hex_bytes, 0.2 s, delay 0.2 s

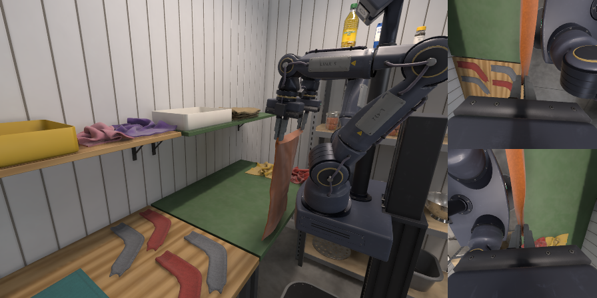R 334 152 918, -9 99 6, -81 -10 57, 5. L 188 151 712, -9 99 7, 81 11 -58, 5. Base. Camera 585, 0 27 96, 100 -1 0

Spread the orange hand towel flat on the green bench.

8047FF801800800800F017FB805806800800800EFE800800800
